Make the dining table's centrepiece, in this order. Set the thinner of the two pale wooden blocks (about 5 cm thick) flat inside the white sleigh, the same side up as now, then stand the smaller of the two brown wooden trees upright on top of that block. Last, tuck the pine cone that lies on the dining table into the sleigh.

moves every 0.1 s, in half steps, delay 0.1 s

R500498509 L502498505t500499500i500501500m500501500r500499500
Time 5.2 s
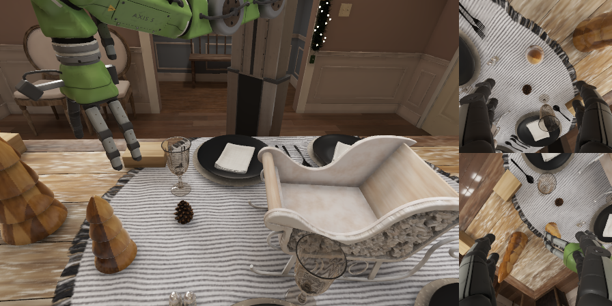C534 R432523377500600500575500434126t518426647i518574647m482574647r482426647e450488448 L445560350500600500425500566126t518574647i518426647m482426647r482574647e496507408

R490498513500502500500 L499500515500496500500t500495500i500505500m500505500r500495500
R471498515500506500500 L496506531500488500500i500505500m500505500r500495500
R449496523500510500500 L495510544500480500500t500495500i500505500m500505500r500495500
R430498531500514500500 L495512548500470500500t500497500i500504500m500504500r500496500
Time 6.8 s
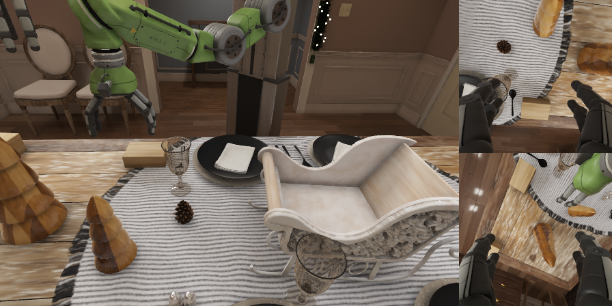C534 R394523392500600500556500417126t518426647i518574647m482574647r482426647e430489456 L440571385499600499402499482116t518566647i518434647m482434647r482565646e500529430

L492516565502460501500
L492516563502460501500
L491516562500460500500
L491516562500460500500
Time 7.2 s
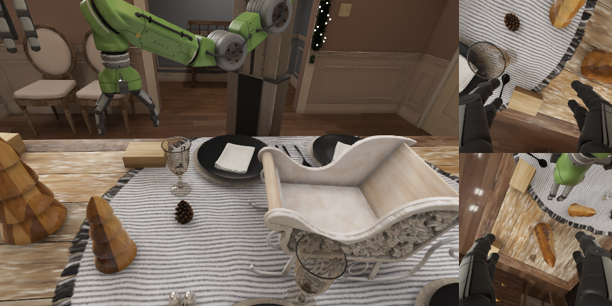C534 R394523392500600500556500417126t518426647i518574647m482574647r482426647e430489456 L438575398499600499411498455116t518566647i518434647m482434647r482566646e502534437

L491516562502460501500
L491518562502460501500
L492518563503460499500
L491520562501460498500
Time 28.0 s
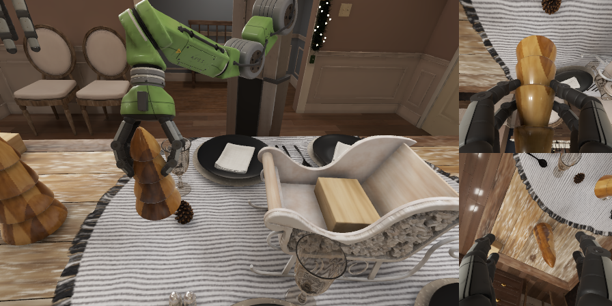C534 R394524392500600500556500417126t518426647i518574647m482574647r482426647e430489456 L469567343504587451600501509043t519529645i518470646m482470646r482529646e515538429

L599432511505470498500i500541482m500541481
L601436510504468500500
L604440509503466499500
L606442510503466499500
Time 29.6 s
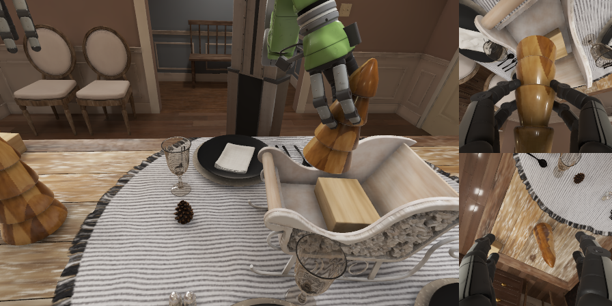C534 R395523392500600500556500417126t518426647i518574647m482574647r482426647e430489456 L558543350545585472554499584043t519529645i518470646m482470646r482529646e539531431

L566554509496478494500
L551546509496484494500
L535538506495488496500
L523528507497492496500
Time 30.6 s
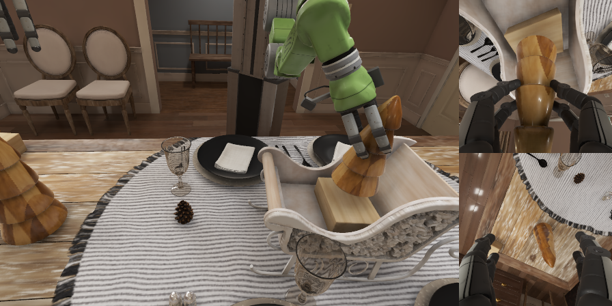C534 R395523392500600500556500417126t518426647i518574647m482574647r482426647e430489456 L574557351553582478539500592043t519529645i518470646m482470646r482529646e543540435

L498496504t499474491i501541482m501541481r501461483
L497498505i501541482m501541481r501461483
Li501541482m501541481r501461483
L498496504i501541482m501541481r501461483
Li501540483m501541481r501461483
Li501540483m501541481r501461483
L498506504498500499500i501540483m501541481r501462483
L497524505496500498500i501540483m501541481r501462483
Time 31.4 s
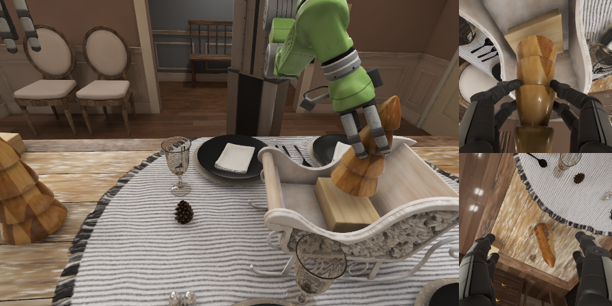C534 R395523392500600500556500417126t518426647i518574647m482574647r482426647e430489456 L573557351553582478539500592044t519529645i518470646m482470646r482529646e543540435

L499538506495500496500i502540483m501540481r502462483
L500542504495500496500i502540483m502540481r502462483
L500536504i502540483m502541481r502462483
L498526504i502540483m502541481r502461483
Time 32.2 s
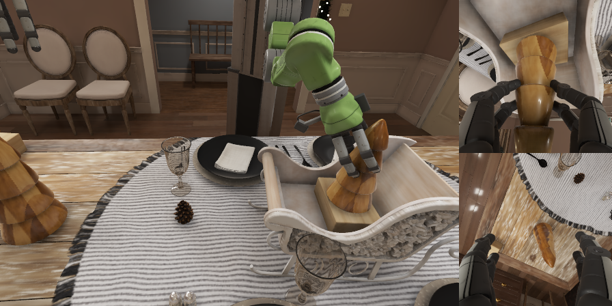C534 R395523392500600500556500417126t518426647i518574647m482574647r482426647e430489456 L573569351555580475539501592044t519529645i518470646m482470646r482529646e543545439

Lt499475491i502540483m502541481r502462483
Li502540483m502541481r502462483
Lt499480494i501531489m501532488r501470489
Lt500493499i501511498m501512498r501489498
Lt500501500i500499500m500499500r500500501
Lt500501500i500499500r500501500
Lt500501500i500499500m500499500r500501500
Lt500502500i500499500m500499500r500502500
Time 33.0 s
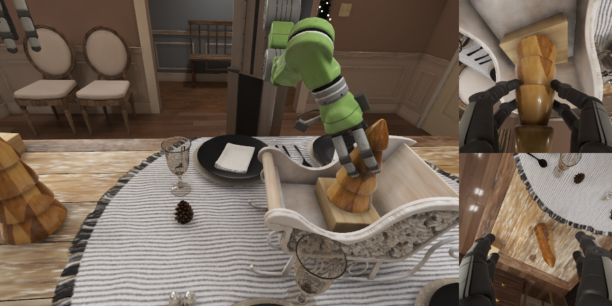C534 R394523392500600500556500417126t518426647i518574647m482574647r482426647e430489456 L573569351555580475539501592049t519532646i518467646m482467647r482532646e543545440

Lt500505500i500495500m500495500r500506500
Lt499513500i500488500m500488500r500513500
Lt499514500i500484500m500487500r500513500
Lt499509500i500491500m500491500r500509500
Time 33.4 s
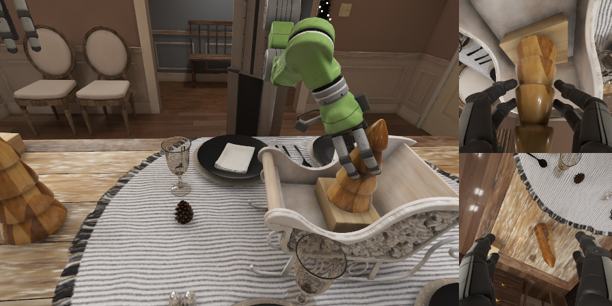C534 R395523392500600500556500417126t518426647i518574647m482574647r482426647e430489456 L573568351555580475539501592065t519541646i518460646m482460647r482540647e543545440

Li500497500
Lm500499500
L498496504
L496476505
L490450506
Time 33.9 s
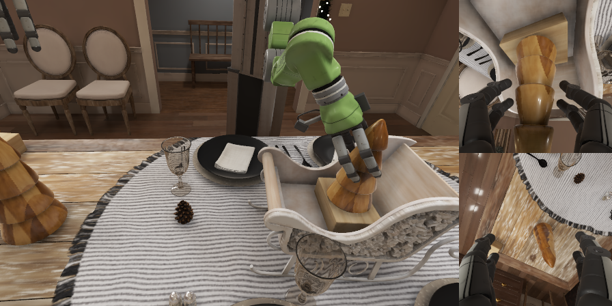C534 R395523392500600500556500417126t518426647i518574647m482574647r482426647e430489456 L573568351555580475539501592077t518546646i518453646m482454647r482546647e543544439

L477426511502502501500
L459416516507502503500
L432424521514504509500
Re498500499 L408444525518504513500e478432481
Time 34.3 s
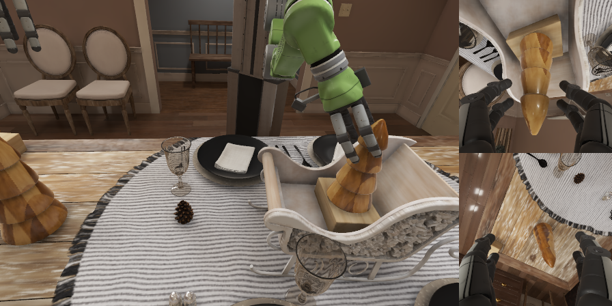C534 R395523392500600500556500417126t518426647i518574647m482574647r482426647e430489456 L569556353554581476540500592077t518546646i518453647m482454647r482546647e542540437

L394474527522506515500
L389498529522506515500
L390522527520508514500
L392536526517508515500
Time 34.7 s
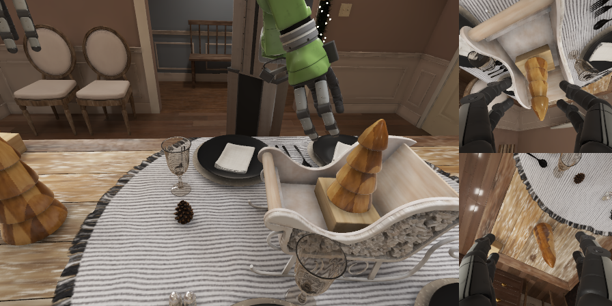C534 R394523393500600500556500417126t518426647i518574647m482574647r482426647e430489456 L545550359545588487545491589077t518546646i518453647m482454647r482546647e536526435

L398548525518508518500
L398552523517510519500
L399556521515510520500
L400560519512510521500
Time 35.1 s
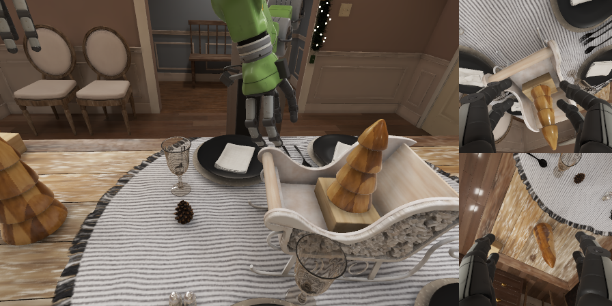C534 R394523392500600500556500417126t518426647i518574647m482574647r482426647e430489456 L527558363536593494551486585077t518546646i518453647m482454647r482546647e532524434

L402562515512510521500
L405566513511508519500
L409574510511508514500
L414580508509506513500
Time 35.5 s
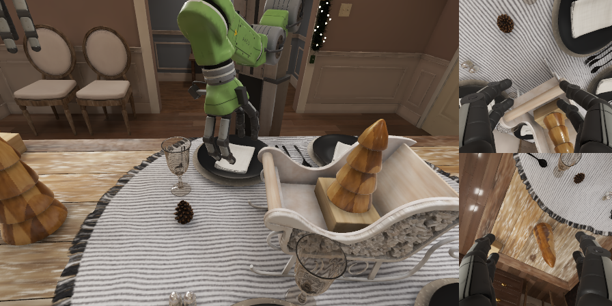C534 R394523392500600500556500417126t518426647i518574647m482574647r482426647e430489456 L506571366523597501558485580077t518546646i518453647m482454647r482546647e527530431

L419582504510506511500
L423584503508504511500
L428584503506504510500
L435578502506504510500
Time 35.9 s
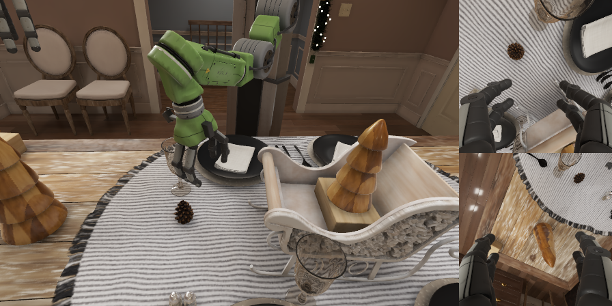C534 R394523392500600500556500417126t518426647i518574647m482574647r482426647e430489456 L489589366517598508562483577077t518546646i518453647m482454647r482546647e520538426

L444568502505504509500
L455558501503502508500
L470548503
L481534502500500504500
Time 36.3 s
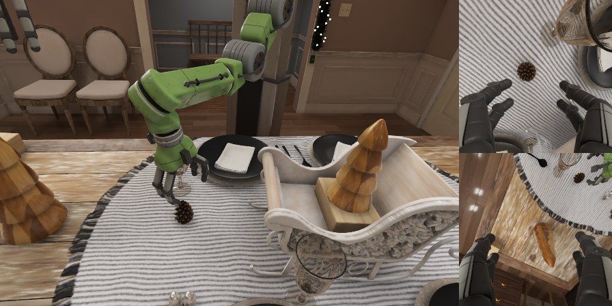C534 R394523392500600500556500417126t518426647i518574647m482574647r482426647e430489456 L476605367513598512564482574077t518546646i518453647m482454647r482546647e514537421

L492518503
hold
L501500503
hold
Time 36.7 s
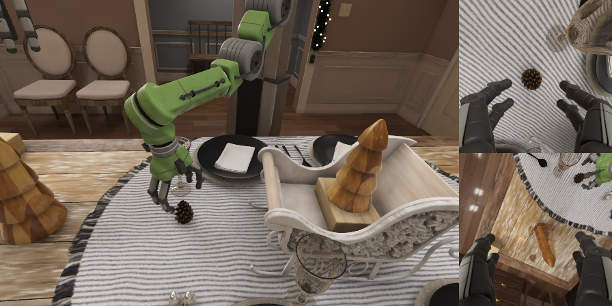C534 R394523392500600500556500417126t518426647i518574647m482574647r482426647e430489456 L474608367512599512565483574077t518546646i518453647m482454647r482546647e513536421

L501500503t500497501i500503500m500503500r500497500
L498516504502500501500t500495501i500505500m500505500r500495500
L497534505t500499500i500501500m500501500r500499500
L498552504t500490499i500514499m500514499r500486499
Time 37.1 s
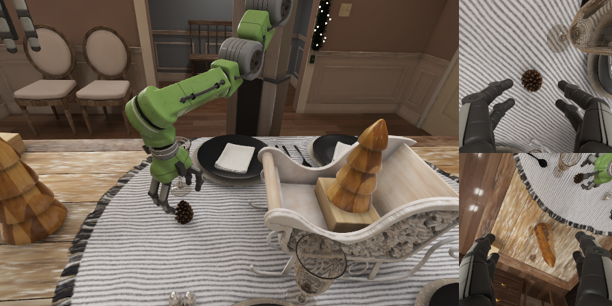C534 R394523392500600500556500417126t518426647i518574647m482574647r482426647e430489456 L474611367511598513565482574071t518543647i518456646m482457647r482543647e513536421

L500562504t500498500i500502500m500502500r500498500
L502560505t500490499i500514498m500514498r500486498
L502552505t500503500i500496500m500495500r500505500
L502538505499502502500m500495500
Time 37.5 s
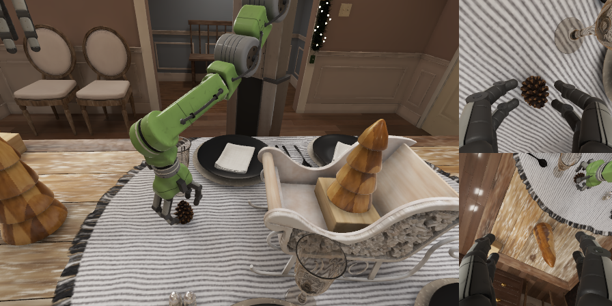C534 R394523392500600500556500417126t518426647i518574647m482574647r482426647e430489456 L474623367512598514565482574054t518536646i518466646m482466646r482534646e510533417

L503524504i500493501
L503512504
hold
hold
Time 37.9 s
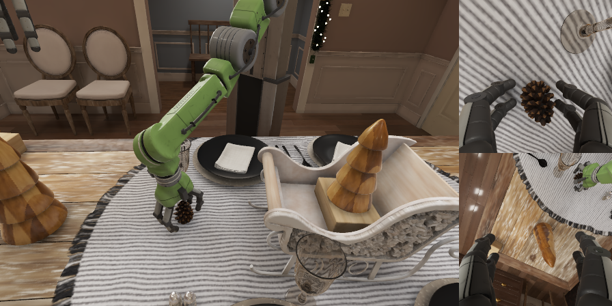C534 R394523392500600500556500417126t518426647i518574647m482574647r482426647e430489456 L474629367511598514565482574065t518541646i518460646m482459646r482541646e507529413

hold
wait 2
L504492506
L506492507
hold
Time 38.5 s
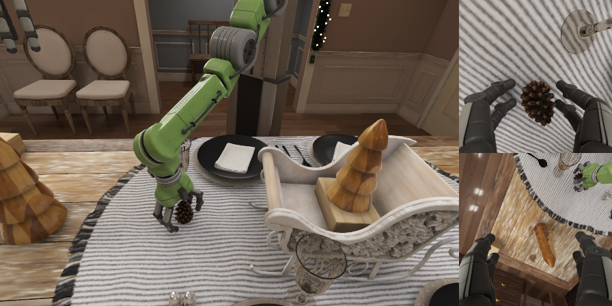C534 R394523392500600500556500417126t518426647i518574647m482574647r482426647e430489456 L474628367511598513566483574066t518541646i518459647m482459646r482541646e508529414

hold
hold
Lt500497500i500503500m500503500r500497500
Lt500491500i500508500m500509500r500491500
Lt500488500i500512500m500512500r500488500
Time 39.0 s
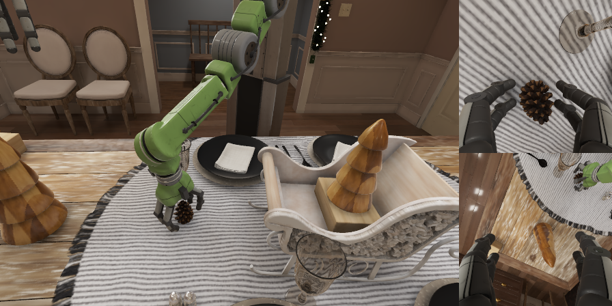C534 R394523392500600500556500417126t518426647i518574647m482574647r482426647e430489456 L474628367511598513565483574065t518540646i518460647m482459646r482541646e508530415

L503496504t500488500i500512500m500512500r500488500
Lt500493500i500507500m500507500
Lt500496499i500506499m500506499r500494499
Lt500494499i500510498m500510498r500490498
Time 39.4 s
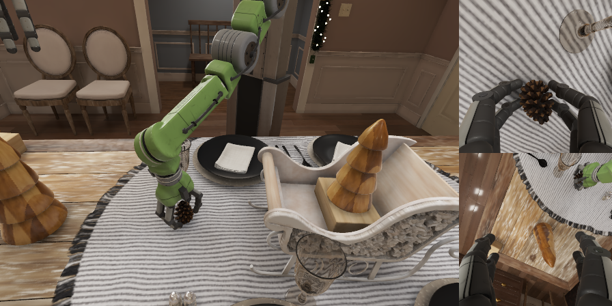C534 R394523392500600500556500417126t518426647i518574647m482574647r482426647e430489456 L474628367511598513565483574038t518526646i518472647m482472646r482528646e508530415

Lt500492498i500512497m500513497r500487497
Lt500495499i500508498m500511498r500490498
Lt500498499i500503499m500508498r500492498
L503492504
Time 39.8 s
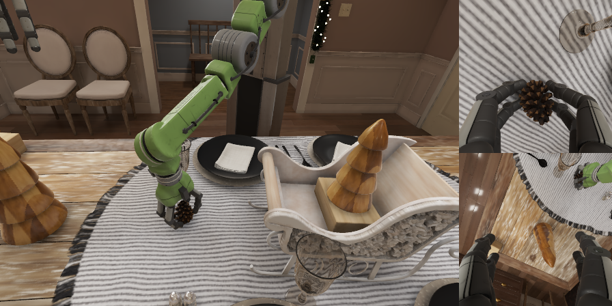C534 R394523392500600500556500417126t518426647i518574647m482574647r482426647e430489456 L474628367511598513565483574030t518523646i518478646m482473646r482527646e508530415

L503476504r500491498
L503454504500498500500
L513428502498492499500i500504499m500509498
L524410496498486499500t500496499i500505498m500511497r500489497
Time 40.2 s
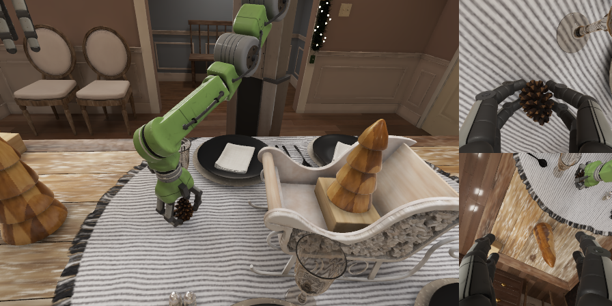C534 R394524392500600500556500417126t518426647i518574647m482574647r482426647e430489456 L474624367511598513565483574030t518524645i518477646m482473646r482527646e511533417

L537402493496480498500i500506498m500512497r500488497
L545400488496478498500t500495499i500507498r500487497
L554404488496476500500m500512497
L560406486494474499500
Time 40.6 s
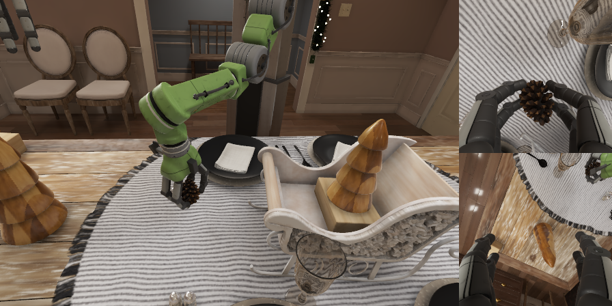C534 R394523392500600500556500417126t518426647i518574647m482574647r482426647e430489456 L481605365510599512556485582030t518523645i518478645m482473646r482527646e518539423

L565412489494474499500
L570412489496474500500
L574416489497474501500
Re498500499 L576418489497476501500e528458498
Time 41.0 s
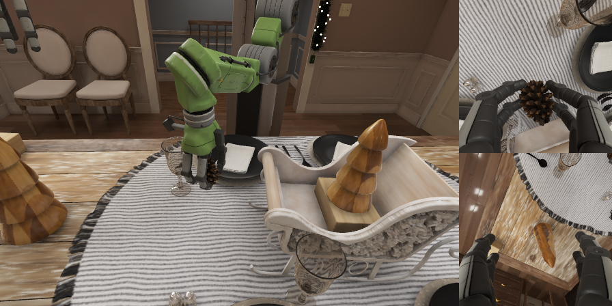C534 R394523392500600500556500417126t518426647i518574647m482574647r482426647e430489456 L494587362506599508540490591029t518523645i518478645m482473646r482527646e525540425

Re498500499 L580422489498480499500e530442501
Re498500499 L584426491498484499500e531436504
Re498500499 L588432491496484500500e533440505
Re498500499 L591440490496484500500e533442505
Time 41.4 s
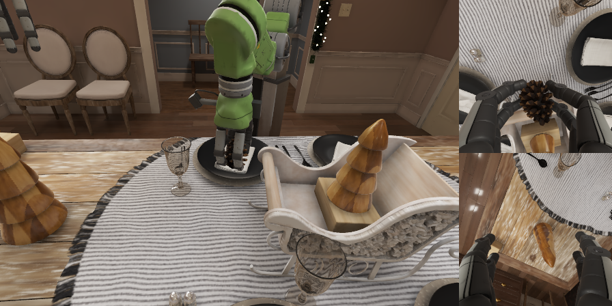C534 R394523392500600500556500417126t518426647i518574647m482574647r482426647e430489456 L512570359504600507525493596029t518523645i518478645m482473646r482527646e534527427

Re498500499 L597456486496484500500e534454503
Re498500499 L600476485495484502500e534466503
L595500485495484502500t500499500i500502500m500508498r500491498e532486502
L584520487495486502500t500498500m500509498e527504499
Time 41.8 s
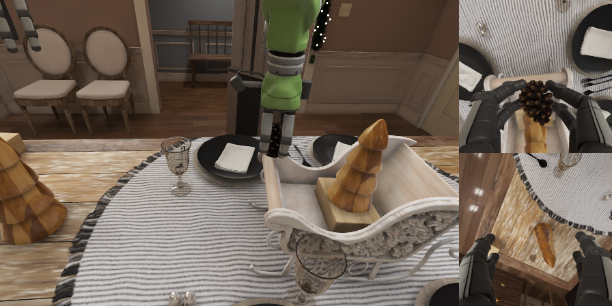C534 R394523392500600500556500417126t518426647i518574647m482574647r482426647e430489456 L529563357502600504516496599029t518523645i518478645m482473646r482527646e539521428

L568532488496488500500t500497499i500504499m500510497r500489497e521518497
L553534492496490500500t500498499i500503499m500509498r500491497
L536530495m500508498r500491498
L522526500497496501500
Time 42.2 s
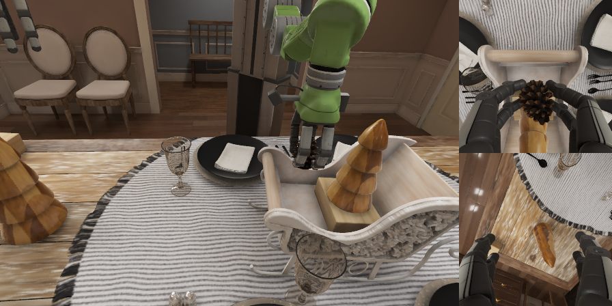C534 R395523392500600500556500417126t518426647i518574647m482574647r482426647e430489456 L544568353500600501507499600030t518523646i518477645m482473646r482527646e544523428

hold
L503504504
hold
hold
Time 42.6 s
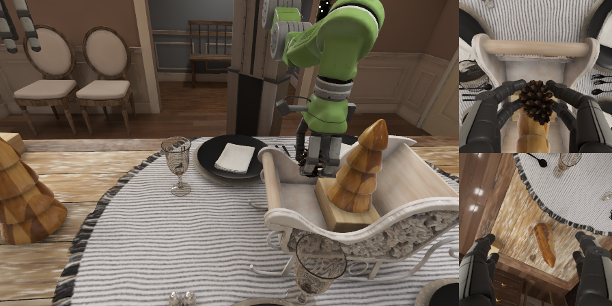C534 R395523392500600500556500417126t518426647i518574647m482574647r482426647e430489456 L547572353499600500505500600030t518524645i518477645m482473646r482527646e545526428

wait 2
L499498502i500502500
L497500501
hold
L498498504
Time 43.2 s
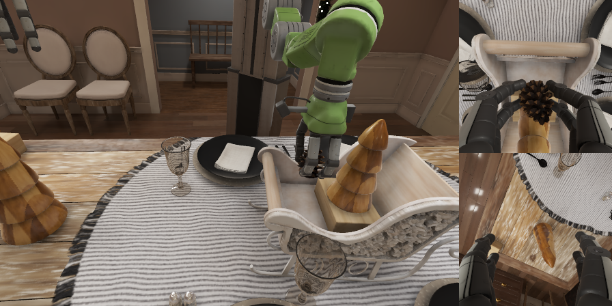C534 R395523392500600500556500417126t518426647i518574647m482574647r482426647e430489456 L547572352500600500505500600031t518524645i518477646m482473646r482527646e545526428

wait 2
L501516503
L501538503
L500562504
L500574504498502499500
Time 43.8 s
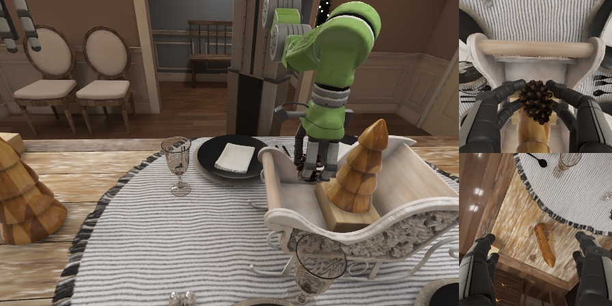C534 R395523392500600500556500417126t518426647i518574647m482574647r482426647e430489456 L547576352500600500505500600031t518524645i518477646m482473646r482527646e545528428

L500578504i501504499m501509498
L500570504498500499500t500497499i501505498m501511497r501489497
L500558504t500496499i501506498m501512497r501487496
L500548504t500495499i501506498m501513497
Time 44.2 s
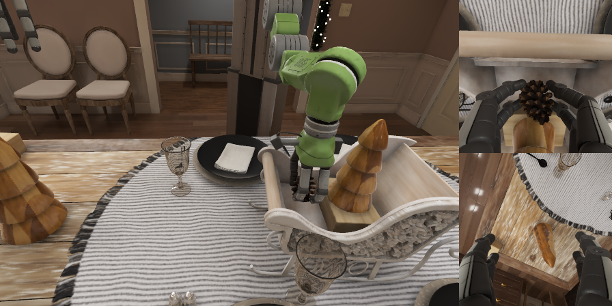C534 R395523392500600500556500417126t518426647i518574647m482574647r482426647e430489456 L547593353500600500505500600030t518523645i518478645m482473646r482527646e545535430

L501534503r501487496
L501522503m501513497
Lt500499500i501502500m501508498r501491498
Li501502500m501509498r501491498
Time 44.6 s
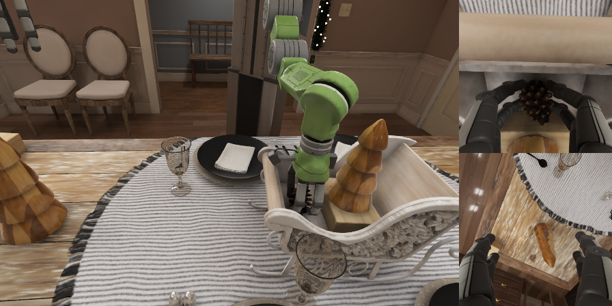C534 R395523392500600500556500417126t518426647i518574647m482574647r482426647e430489456 L547600353500600500505500600029t519523645i518478645m482473646r482527646e545537430

L500500504i501502500m501509498r501491498
Li501503499m501509498r501491498
Li501502499m501507498r501493498
Lt500499500i500501500m500502500r500498500
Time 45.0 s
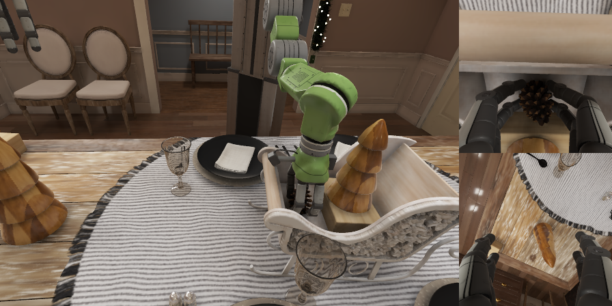C534 R394523392500600500556500417126t518426647i518574647m482574647r482426647e430489456 L547600353500600500505500600030t519523646i518477646m482473646r482527646e545537430

Lt500501500i500499500m500499500r500501500
Lt500502500i500499500m500499500r500501500
Lt500503500i500498500m500499500r500502500
Lt500503500i500497500m500498500r500502500
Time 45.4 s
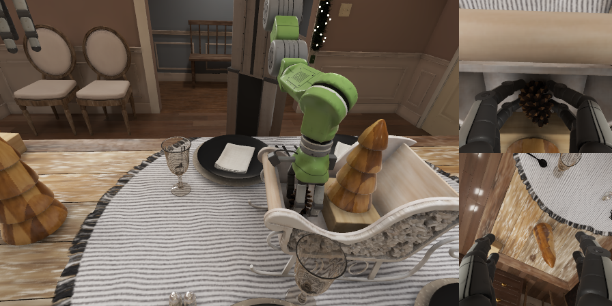C534 R395523392500600500556500417126t518426647i518574647m482574647r482426647e430489456 L547600353500600500505500600032t519524646i518476646m482471646r482528646e545537430

L499496502t500506500i500492500m500494500r500506500
Lt500512500i500487500m500489500r500511500
Lt500516500i500483500m500485500r500516500
Lt500518500i500481500m500482500r500518500
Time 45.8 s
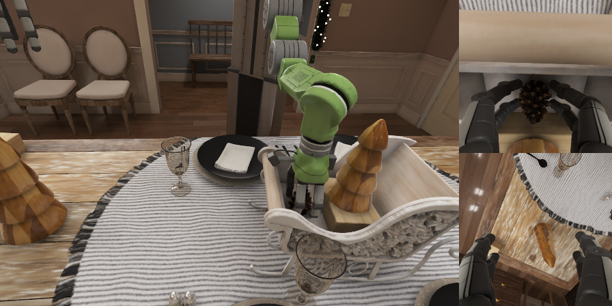C534 R395523392500600500556500417126t518426647i518574647m482574647r482426647e430489456 L547600353500600500505500600052t519534646i518467646m482464646r482536646e545537430

Lt500518500i500481500m500481500r500519500
Lt500515500i500484500m500485500r500515500
Lm500492500r500508500
Li500495500
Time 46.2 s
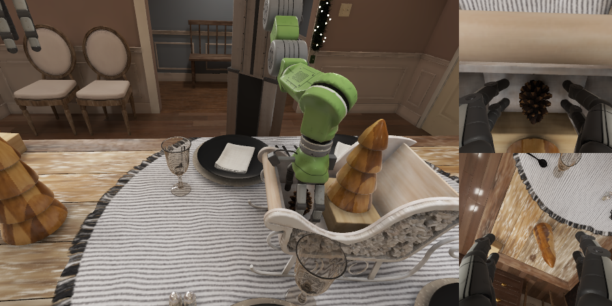C534 R395523392500600500556500417126t518426647i518574647m482574647r482426647e430489456 L547600353500600500505500600091t519554646i518447646m482445647r482555647e545537430

hold
hold
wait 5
L500496504
L500490504
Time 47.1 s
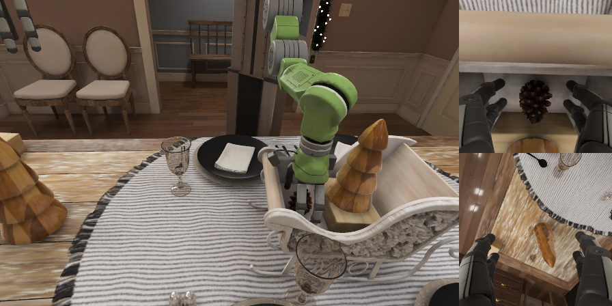C534 R395523392500600500556500417126t518426647i518574647m482574647r482426647e430489456 L547600353500600500505500600100t519558646i518442646m482442647r482558647e545537430

L501474503
L499452502
L499422502
L498400504
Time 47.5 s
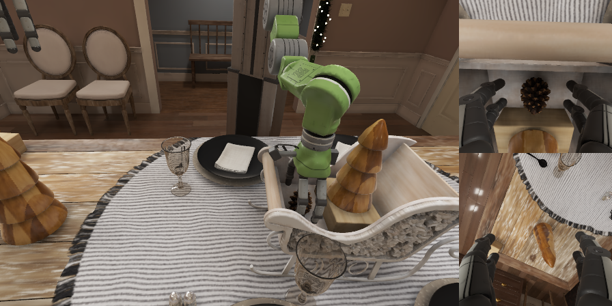C534 R395523392500600500556500417126t518426647i518574647m482574647r482426647e430489456 L547596353500600500505500600100t519558646i518442646m482442647r482558647e545536431

Re500500500 L495388506e499452488
L487386509
L473394516
L458406522
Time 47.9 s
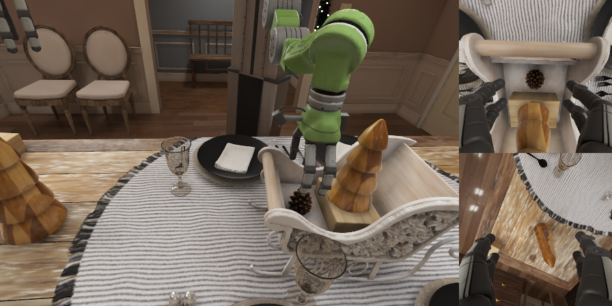C534 R395523392500600500556500417126t518426647i518574647m482574647r482426647e430489456 L546574353500600499505501600100t519558646i518442646m482442647r482558647e545528430

L451426528
Re501500498 L451444528e485456513
L460462523
L472472518
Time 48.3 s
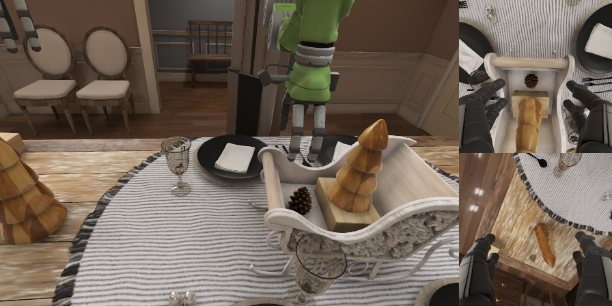C534 R394523392500600500556500417126t518426647i518574647m482574647r482426647e430489456 L536558358500600499505501600100t519558646i518442646m482442647r482558647e542518433

L484486510
L495494506
hold
hold
